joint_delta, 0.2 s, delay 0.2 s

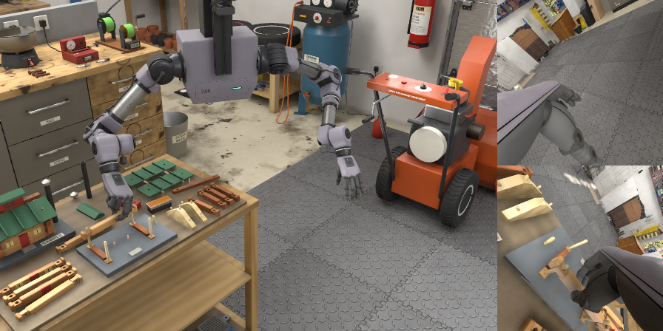R joints 2 49 118 45 -74 -22, 487 -440 835, 15 -32 -94, 80 59 -8, 12, tips 15 34 124, 22 62 125, 5 61 125, -12 43 55, -28 40 51. L joints -48 57 117 8 -30 50, 303 443 669, 0 0 -100, -100 0 0, 96, tips 15 12 123, 26 -105 124, 5 -106 125, -16 -106 122, -40 -102 103. Torso joints 334. Base. Camera 1865 -368 1755, -84 22 -49, 26 97 -1

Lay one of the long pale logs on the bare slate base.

R482456471465525463488t501522492i499486495m500488494r500500500l500500500 L500499500500500499500 B500500500
